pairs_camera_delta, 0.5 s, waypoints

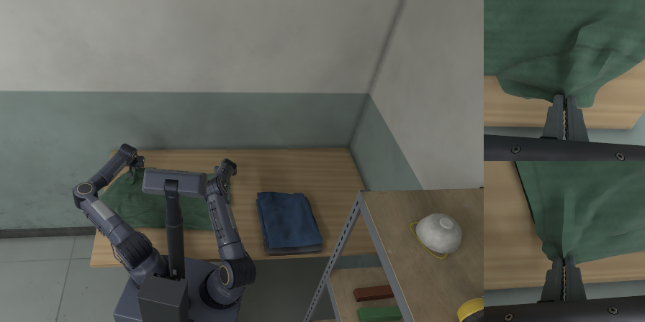R -98 67 2134, -14 17 98, -99 4 -15, 2. L -555 31 2100, -7 33 94, -100 -7 -5, 3. Base. Camera 1603, 8 -71 -70

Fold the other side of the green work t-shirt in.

R: position x=+7 y=+10 z=-39 rotation rx=+4.7 ry=+0.0 rz=+0.9 grip=-2 | L: position x=+2 y=+7 z=-50 rotation rx=+7.8 ry=-1.2 rz=-1.1 grip=-2 | base forward=+0 left=-1 turn_left=+0.0
